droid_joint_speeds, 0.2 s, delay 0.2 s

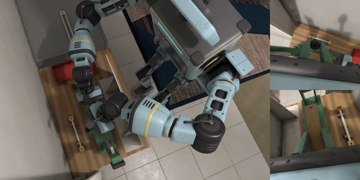R joints 83 22 -75 85 -96 49 -25, 539 46 117, 14 70 -70, 98 -20 -1, 37. L joints 139 26 -120 97 -97 57 67, 608 127 291, 54 -3 -84, -10 -99 -2, 25. Torso joints 464. Base. Camera 637 288 1264, -27 -19 -94, -83 55 12

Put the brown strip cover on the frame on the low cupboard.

[-0.09, 0.67, 0.03, 0.52, 0.22, -0.02, -0.19, 0.76, 0.00, 0.00, 0.00, 0.00, 0.00, 0.00, 0.00, 1.00, 0.001, 0.000, 0.000, 0.00]
